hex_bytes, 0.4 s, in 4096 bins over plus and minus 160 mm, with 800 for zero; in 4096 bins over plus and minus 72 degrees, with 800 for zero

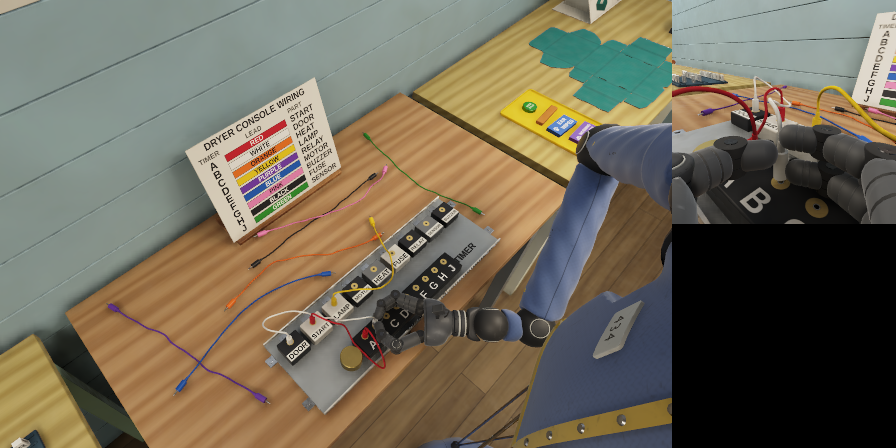R 74 967 444, -99 7 9, 9 1 100, 3, tips 0 -17 159, 15 5 161, -15 12 160. Base. Camera 1031, -1 80 60, 100 2 0

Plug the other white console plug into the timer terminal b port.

7B27FE805800800800FFE800800800800800800800800800800800800
